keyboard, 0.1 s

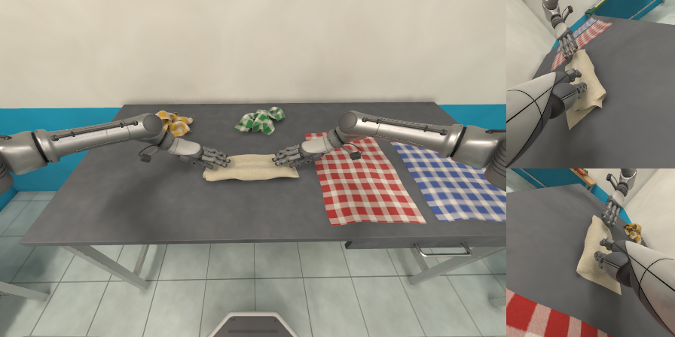R 189 569 504, -11 99 1, -99 -11 8, 40, tips 30 104 101, 29 155 104, 5 166 110, -19 156 105. L -203 571 496, 10 99 1, -99 10 -9, 39, tips 30 -105 101, 29 -155 104, 4 -166 110, -19 -156 106. Base. Head 0 48. Camera 1386, 0 75 67, 100 0 0

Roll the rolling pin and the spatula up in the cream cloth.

R> f3 s1 x1 L> f4 s1 x1
